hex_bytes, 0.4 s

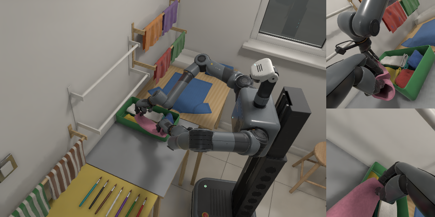R -63 1218 1232, -5 100 3, -87 -6 49, 0, tips 20 43 121, 25 61 126, 6 57 125, -13 52 121. L 81 1205 1093, -20 93 31, 54 37 -76, 0, tips 15 -43 121, 25 -60 125, 6 -59 125, -13 -53 121. Base. Camera 1346, 5 68 73, 100 -7 0

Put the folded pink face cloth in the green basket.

72F99B8FD744849516FFA800800800800800800800800800800800800A435DC9728D56C754DFFF800800800800800800800800800800800800800800800
